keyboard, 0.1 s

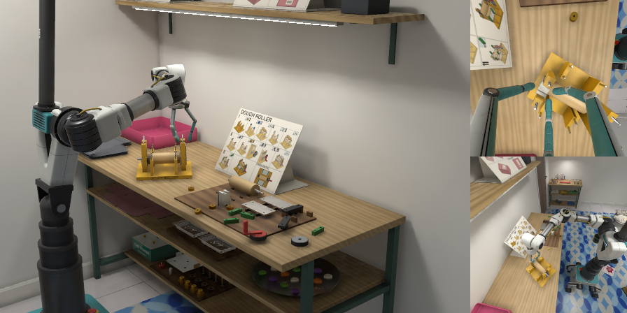R -249 708 2559, 2 100 1, -100 2 -9, 35, tips 0 -40 200, 14 8 199, -13 8 199. Base. Camera 1663, 0 29 96, 100 1 0

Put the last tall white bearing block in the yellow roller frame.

> d8 r6 s17 e2 x1 thumb 0 1 0
